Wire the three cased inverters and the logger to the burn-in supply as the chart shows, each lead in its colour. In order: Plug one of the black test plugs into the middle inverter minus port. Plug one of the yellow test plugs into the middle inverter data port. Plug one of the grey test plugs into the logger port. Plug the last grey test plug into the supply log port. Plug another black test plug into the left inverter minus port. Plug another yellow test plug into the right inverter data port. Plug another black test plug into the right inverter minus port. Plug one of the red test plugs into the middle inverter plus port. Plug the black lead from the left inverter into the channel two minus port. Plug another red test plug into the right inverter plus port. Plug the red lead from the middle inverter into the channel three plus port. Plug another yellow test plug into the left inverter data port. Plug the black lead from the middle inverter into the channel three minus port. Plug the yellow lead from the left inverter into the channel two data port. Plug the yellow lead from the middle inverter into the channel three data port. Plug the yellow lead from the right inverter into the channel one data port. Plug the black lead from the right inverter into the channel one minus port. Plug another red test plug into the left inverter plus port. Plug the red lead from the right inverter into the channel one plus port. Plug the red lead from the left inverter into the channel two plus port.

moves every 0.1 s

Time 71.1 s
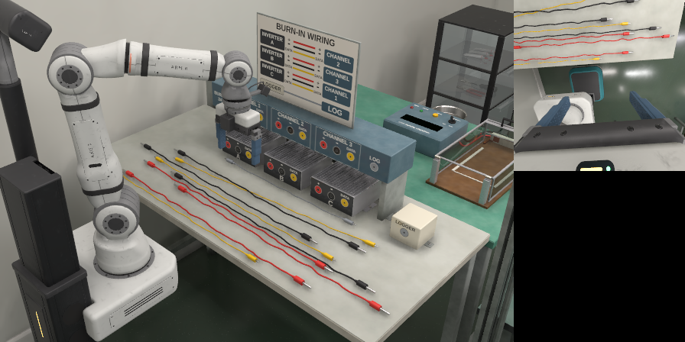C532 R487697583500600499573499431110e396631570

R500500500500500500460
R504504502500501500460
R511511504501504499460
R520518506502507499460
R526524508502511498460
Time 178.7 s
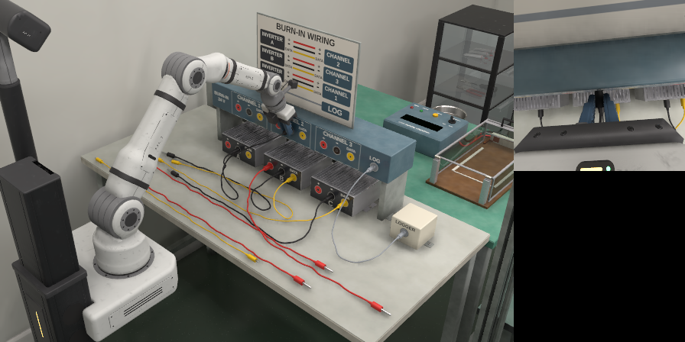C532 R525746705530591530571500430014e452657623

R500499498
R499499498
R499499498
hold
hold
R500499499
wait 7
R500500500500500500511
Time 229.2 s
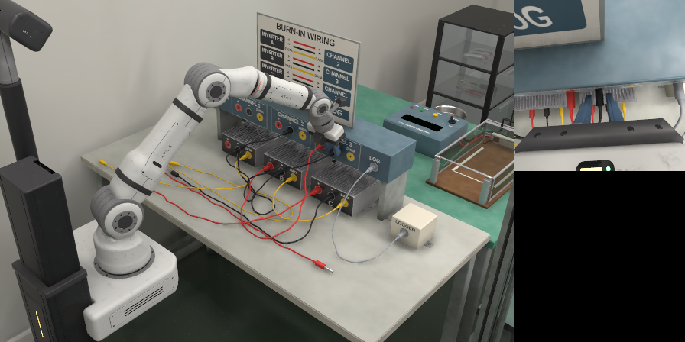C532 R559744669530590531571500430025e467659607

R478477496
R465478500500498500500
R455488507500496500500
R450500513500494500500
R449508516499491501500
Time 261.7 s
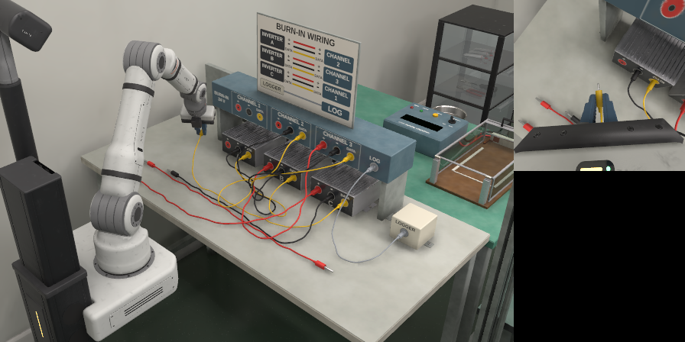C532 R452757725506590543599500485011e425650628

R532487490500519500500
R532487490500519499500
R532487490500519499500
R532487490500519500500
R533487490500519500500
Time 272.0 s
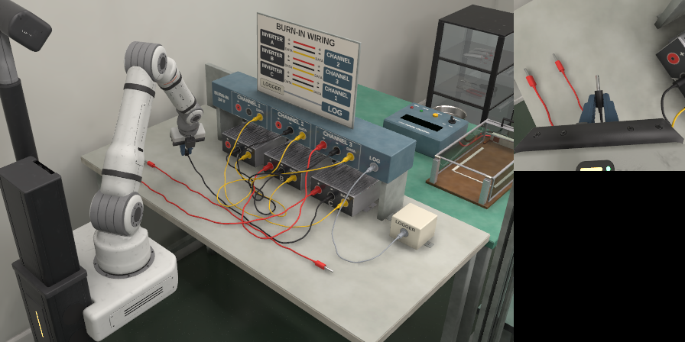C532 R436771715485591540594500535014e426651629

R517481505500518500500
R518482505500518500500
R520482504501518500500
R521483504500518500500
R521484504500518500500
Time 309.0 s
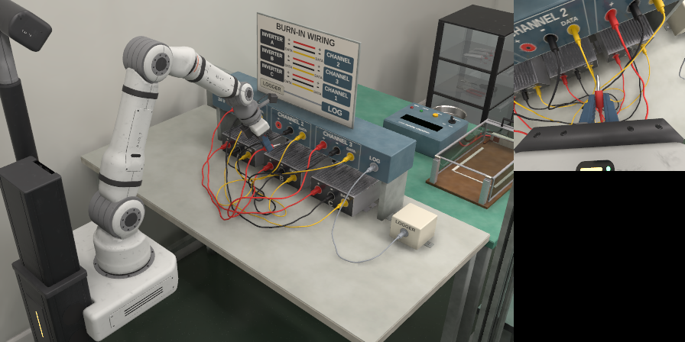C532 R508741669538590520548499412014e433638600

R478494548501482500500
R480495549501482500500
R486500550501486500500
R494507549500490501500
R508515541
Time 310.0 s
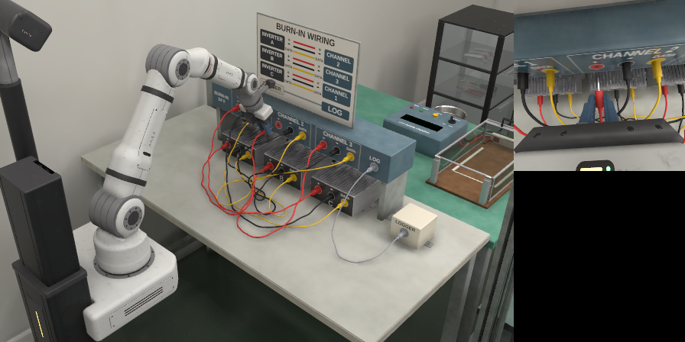C532 R507746707531590531571500430014e442651621

R500500500
hold
hold
R503500503
R506499506
R507499506
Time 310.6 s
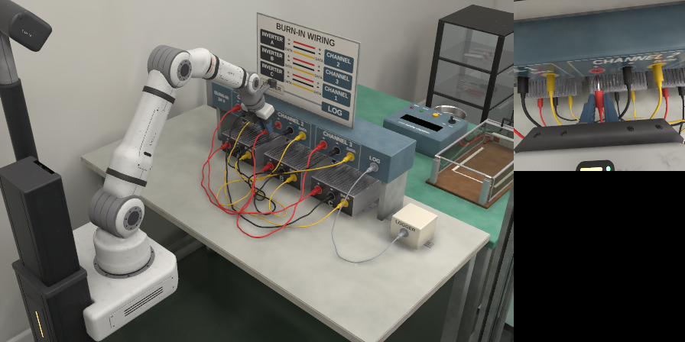C532 R509746709531590531571500430014e443652622

R505499505
R505499506
R506500507
R507500507
R507499507
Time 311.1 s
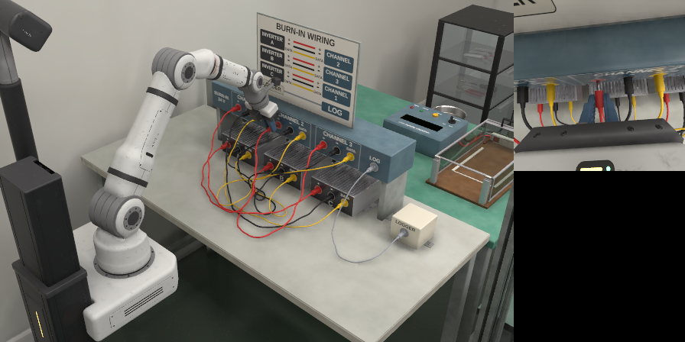C532 R512746712531590530571500430014e445654625

R507499507
R509500509
R508500508
R510500510
R509500510
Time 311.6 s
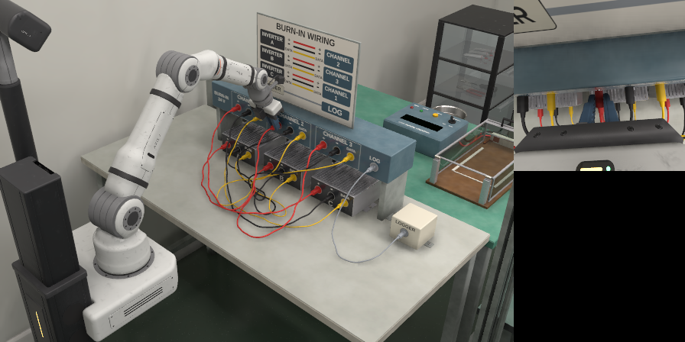C532 R515746715530591530571500430014e447658627

R506500506
hold
hold
R502500502
R499500499
hold
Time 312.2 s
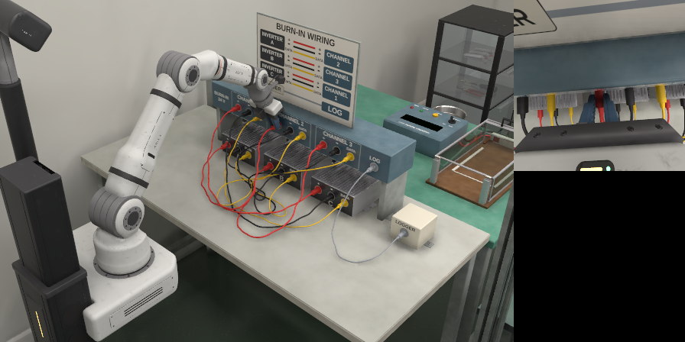C532 R515746715530590530571500430014e447658627

hold
R499499499500500500512
hold
hold
R499500499
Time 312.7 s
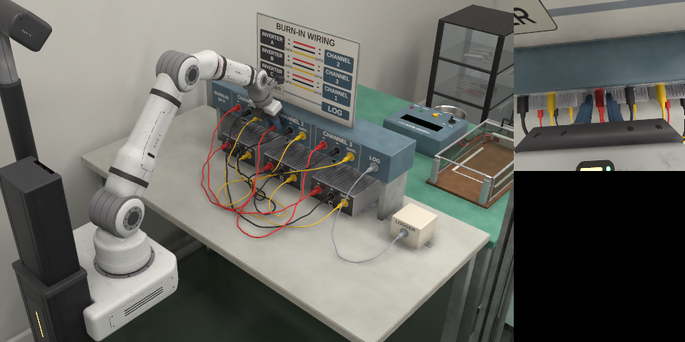C532 R515746715531590531571500430026e447657627

R499499499
R497492496
R493483492
R488475485
R483471478500500500540
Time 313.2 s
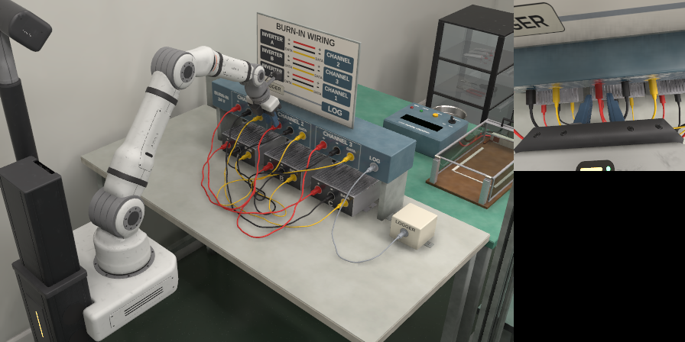C532 R512740711531590531571500430026e444653623

R478473469500500500540
R474479463501500500540
R473485459502500499540
R473490457503500497540
R473492457503500496540
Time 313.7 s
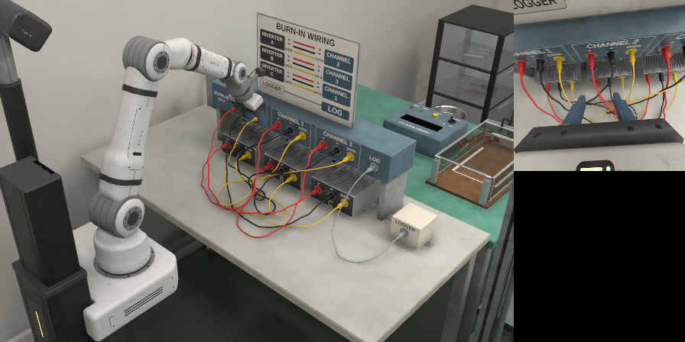C532 R498729691533588534571500430054e430638603

R473492457503500497540
R473493457503500497540
R473493457503500497538
R475494461503500497500
R479495467502500498500
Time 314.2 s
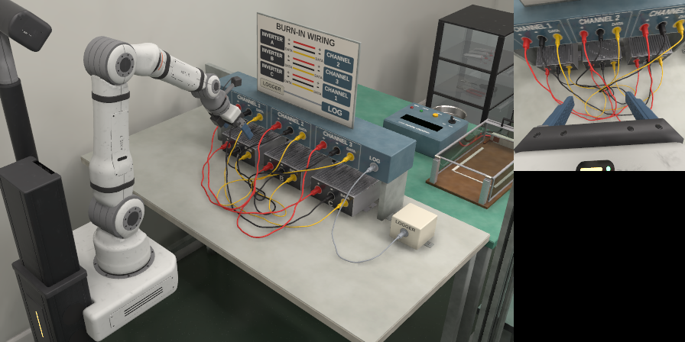C532 R484726668539583540571500430099e413631579

R485496476501500499500
R490497484
R495499492
hold
R500500500500500499500
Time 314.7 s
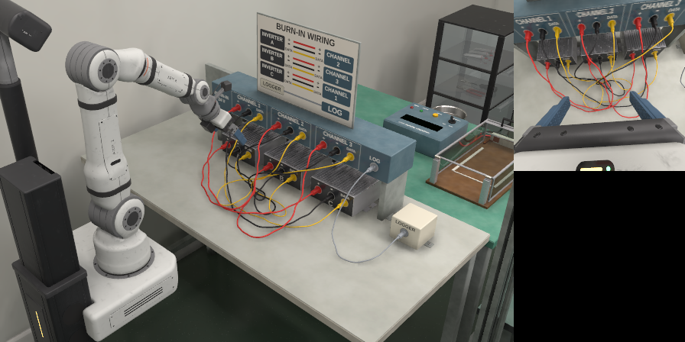C532 R479725660540582541571500430110e407631571

hold
R500499500500500500500
hold
hold
hold
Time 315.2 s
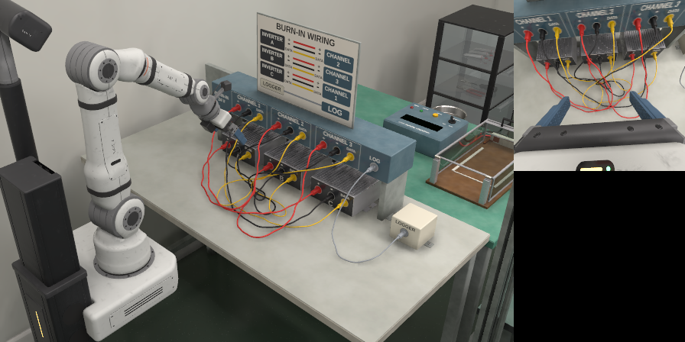C532 R479724660540582541571500430110e407631571

hold
hold
hold
hold
hold
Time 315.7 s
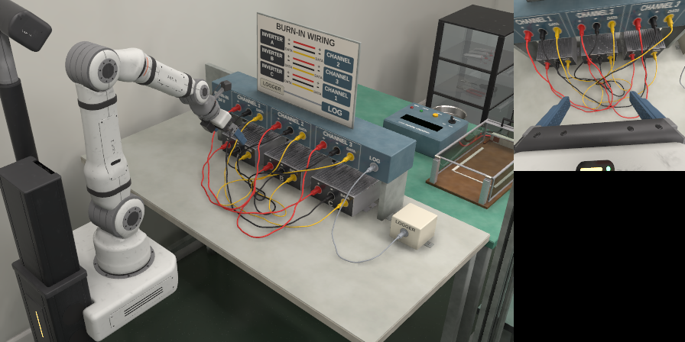C532 R479724660540582541571500430110e407631571

hold
hold
hold
hold
hold
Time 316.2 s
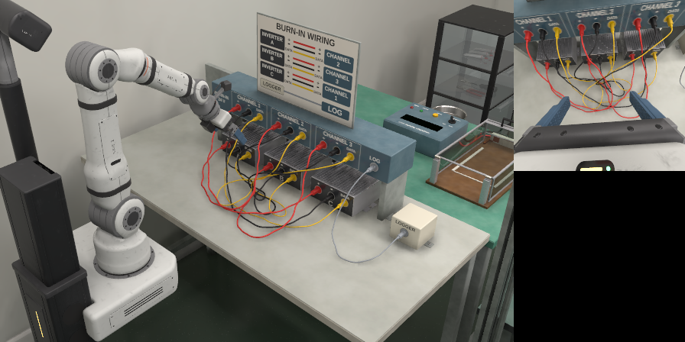C532 R479724660540582541571500430110e407631571

done
